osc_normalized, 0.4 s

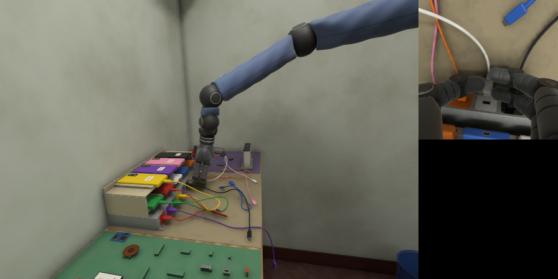R 944 -192 825, 21 -3 -98, -28 96 -9, 6, tips 0 -16 159, 15 9 161, -15 15 160. Base. Camera 496 499 1200, 49 -84 -23, -87 -49 -5

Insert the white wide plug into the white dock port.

[0.021, 0.004, 0.007, -0.003, 0.005, 0.000, 1.00, 0.000, 0.000, 0.000, 0.000, 0.000, 0.000, 0.000, 0.000, 0.000, 0.000, 0.000, 0.000]
